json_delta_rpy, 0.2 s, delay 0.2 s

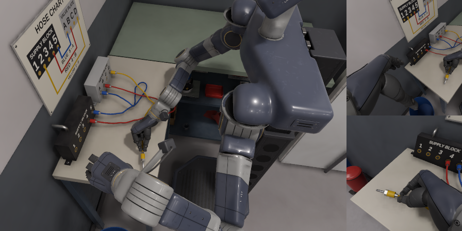R 381 138 49, -11 49 -87, 98 20 -1, 0, tips 17 37 126, 16 53 126, 7 45 62, -10 43 56, -22 42 51. L 377 369 324, 3 -27 -96, -91 40 -14, 96, tips 15 12 123, 21 -106 124, 4 -106 125, -13 -107 122, -28 -104 102. Base. Camera 236 620 909, 4 -61 -79, -99 -13 5

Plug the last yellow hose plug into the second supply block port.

{"right": {"position": {"x": 10.7, "y": -1.4, "z": 15.5}, "rotation": {"roll": -0.2, "pitch": 2.5, "yaw": -7.3}}}
